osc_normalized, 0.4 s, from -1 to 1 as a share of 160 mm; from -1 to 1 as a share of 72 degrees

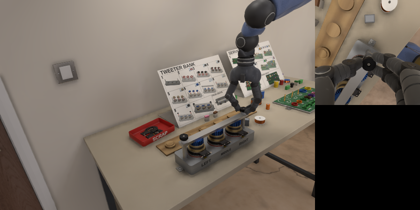R 664 -149 995, 0 1 -100, -95 -30 0, 16, tips 0 -20 175, 15 18 177, -15 19 177. Base. Camera 296 594 1382, 71 -58 -40, -66 -74 -11

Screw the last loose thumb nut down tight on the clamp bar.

[-0.002, -0.007, -0.004, -0.003, 0.004, -0.553, 0.98, 0.000, 0.000, 0.000, 0.000, 0.000, 0.000, 0.000, 0.000, 0.000, 0.000, 0.000, 0.000]
